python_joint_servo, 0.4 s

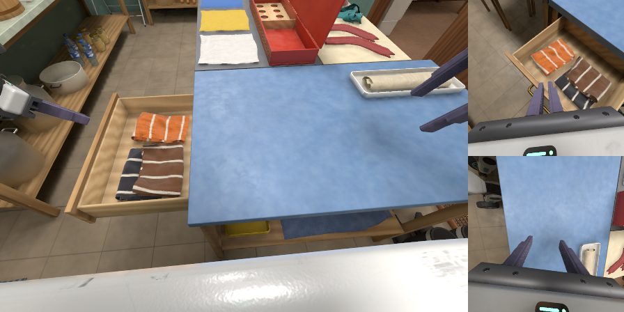R joints 112 87 -88 117 97 -97 -49, 394 -404 991, 25 5 -97, 95 -18 24, 71. L joints 96 67 -107 77 117 -56 -35, 575 394 852, 35 -37 -86, -60 -79 10, 12. Torso joints 292. Base. Head -5 56. Camera 141 -6 1249, 56 -5 -83, -9 -100 0
right.servo_j([1.951, 1.520, -1.528, 2.047, 1.695, -1.691, -0.852])
right.gripper.move(0.071)
left.servo_j([1.684, 1.169, -1.871, 1.346, 2.045, -0.979, -0.613])
left.gripper.move(0.012)
torso.move(0.292)
base.move(0.000, 0.000, 0.000)
head.move(-0.087, 0.977)

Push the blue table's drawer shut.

left.servo_j([1.605, 1.219, -1.845, 1.228, 2.208, -1.025, -0.940])
left.gripper.move(0.000)
